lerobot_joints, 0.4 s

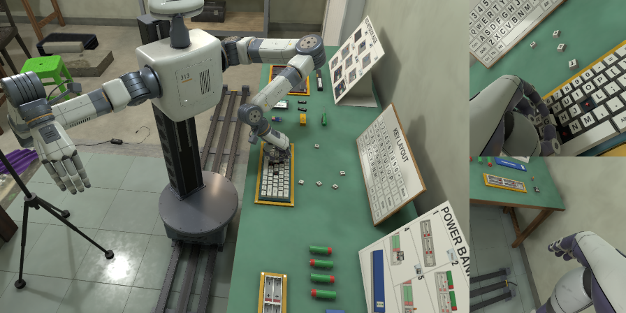R joints -44 84 91 104 92 -100 9, 383 -522 310, 0 0 -100, 100 0 0, 96, tips 15 -12 123, 21 106 124, 4 106 125, -13 107 122, -28 104 102. L joints 105 22 -115 117 69 -95 140, 481 103 34, 0 0 -100, -71 -71 0, 5, tips 17 -32 107, 18 -60 108, 6 -45 63, -10 -43 56, -22 -42 51. Torso joints 602. Camera 1094 -559 896, -58 44 -68, 62 78 -2
{"right_j1.pos": -44.1, "right_j2.pos": 84.3, "right_j3.pos": 90.9, "right_j4.pos": 104.3, "right_j5.pos": 91.6, "right_j6.pos": -99.7, "right_j7.pos": 8.6, "right_grip.pos": 100, "right_thumb_x.pos": 14.9, "right_thumb_y.pos": -12.0, "right_thumb_z.pos": 123.1, "right_index_x.pos": 21.1, "right_index_y.pos": 105.6, "right_index_z.pos": 124.2, "right_middle_x.pos": 3.9, "right_middle_y.pos": 106.3, "right_middle_z.pos": 125.3, "right_ring_x.pos": -12.6, "right_ring_y.pos": 106.7, "right_ring_z.pos": 121.6, "right_little_x.pos": -28.1, "right_little_y.pos": 104.4, "right_little_z.pos": 102.2, "left_j1.pos": 104.5, "left_j2.pos": 22.0, "left_j3.pos": -115.0, "left_j4.pos": 117.1, "left_j5.pos": 69.0, "left_j6.pos": -94.8, "left_j7.pos": 140.5, "left_grip.pos": 5, "left_thumb_x.pos": 17.4, "left_thumb_y.pos": -32.1, "left_thumb_z.pos": 106.8, "left_index_x.pos": 18.0, "left_index_y.pos": -59.9, "left_index_z.pos": 108.4, "left_middle_x.pos": 6.4, "left_middle_y.pos": -44.5, "left_middle_z.pos": 63.0, "left_ring_x.pos": -10.1, "left_ring_y.pos": -43.2, "left_ring_z.pos": 55.7, "left_little_x.pos": -21.9, "left_little_y.pos": -41.7, "left_little_z.pos": 51.0, "t1.pos": 601.6}

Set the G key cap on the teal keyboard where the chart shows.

{"right_j1.pos": -44.1, "right_j2.pos": 84.3, "right_j3.pos": 90.9, "right_j4.pos": 104.3, "right_j5.pos": 91.6, "right_j6.pos": -99.7, "right_j7.pos": 8.6, "right_grip.pos": 100, "right_thumb_x.pos": 14.9, "right_thumb_y.pos": -12.0, "right_thumb_z.pos": 123.1, "right_index_x.pos": 21.1, "right_index_y.pos": 105.6, "right_index_z.pos": 124.3, "right_middle_x.pos": 3.9, "right_middle_y.pos": 106.3, "right_middle_z.pos": 125.3, "right_ring_x.pos": -12.6, "right_ring_y.pos": 106.7, "right_ring_z.pos": 121.6, "right_little_x.pos": -28.1, "right_little_y.pos": 104.3, "right_little_z.pos": 102.2, "left_j1.pos": 103.5, "left_j2.pos": 21.6, "left_j3.pos": -115.5, "left_j4.pos": 116.7, "left_j5.pos": 68.4, "left_j6.pos": -94.8, "left_j7.pos": 141.5, "left_grip.pos": 0, "left_thumb_x.pos": 18.1, "left_thumb_y.pos": -37.7, "left_thumb_z.pos": 103.4, "left_index_x.pos": 19.2, "left_index_y.pos": -52.7, "left_index_z.pos": 104.8, "left_middle_x.pos": 6.4, "left_middle_y.pos": -44.6, "left_middle_z.pos": 62.9, "left_ring_x.pos": -10.2, "left_ring_y.pos": -43.4, "left_ring_z.pos": 55.5, "left_little_x.pos": -21.3, "left_little_y.pos": -40.8, "left_little_z.pos": 51.0, "t1.pos": 601.6}
